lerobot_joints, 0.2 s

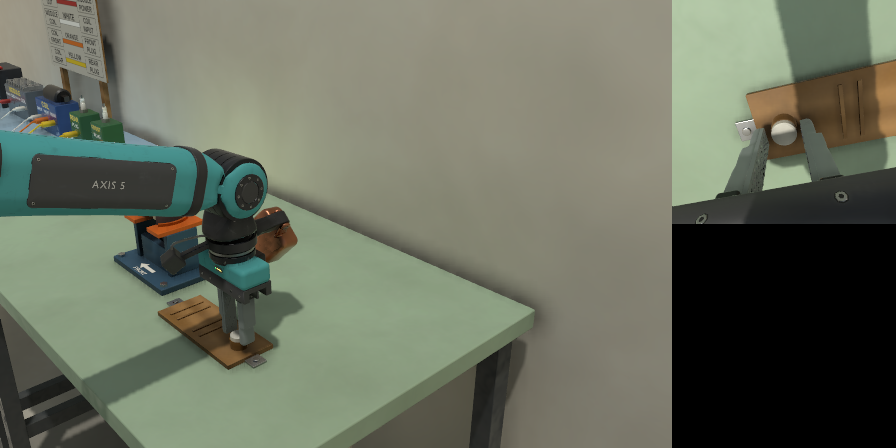R joints -30 -5 112 0 72 6, 524 271 36, 0 0 -100, -41 91 0, 33. Camera 403 -574 571, 28 87 -40, 95 -31 -1
{"j1.pos": -30.4, "j2.pos": -4.5, "j3.pos": 112.3, "j4.pos": -0.1, "j5.pos": 72.2, "j6.pos": 6.0, "grip.pos": 30}

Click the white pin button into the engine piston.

{"j1.pos": -30.4, "j2.pos": -4.5, "j3.pos": 112.4, "j4.pos": -0.1, "j5.pos": 72.1, "j6.pos": 6.0, "grip.pos": 0}
